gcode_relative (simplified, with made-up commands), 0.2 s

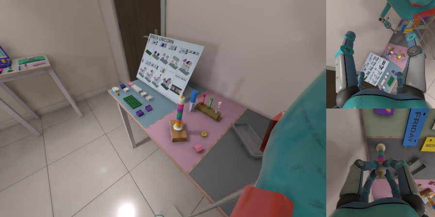R -41 -697 163, 1 -1 -100, 71 70 0, 20, tips 0 -14 121, 15 0 121, 0 19 122, -18 0 122. L 402 47 558, -41 -87 -28, -88 46 -12, 126, tips 0 73 123, 73 0 123, 0 -73 123, -73 0 123. Base. Head -42 42. Camera 138 -55 455, 55 -50 -67, -67 -74 0

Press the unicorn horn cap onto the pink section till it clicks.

T1 G91 G1 X0.4 Y-1.6 Z3.8 A0.0 B0.0 C0.0 S25.3
T1 M100 (thumb) 0.0 -3.5 0.1
T1 M100 (index) 2.7 0.0 0.1
T1 M100 (middle) 0.0 2.6 -0.1
T1 M100 (ring) -3.4 0.0 -0.1
